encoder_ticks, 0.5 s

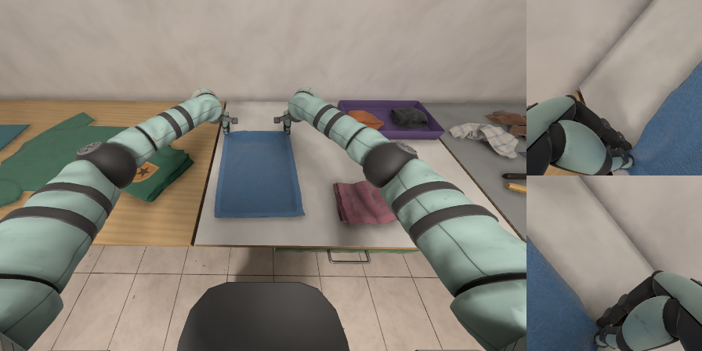R joints 80 22 -56 42 65 -64 51, 726 -97 853, 0 0 -100, 100 10 0, 0, tips 12 31 105, 19 43 106, 3 42 106. L joints 78 32 -61 52 69 -64 57, 719 148 854, 0 0 -100, -100 4 0, 0, tips 13 -33 105, 18 -44 106, 3 -41 105. Torso joints 215. Base. Head 0 45. Camera 158 0 1327, 58 0 -81, 0 -100 0
2958,2302,1415,2528,2793,1324,2625,0,12,31,105,19,43,106,3,42,106,2938,2411,1351,2642,2829,1322,2696,0,13,-33,105,18,-44,106,3,-41,105,215,0,0,2048,2047,2561

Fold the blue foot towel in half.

2939,2399,1398,2743,2775,1250,2766,0,19,74,77,13,13,86,5,27,97,2938,2494,1338,2814,2807,1267,2815,0,19,-75,77,14,-14,88,4,-27,96,215,0,0,2048,2046,2561
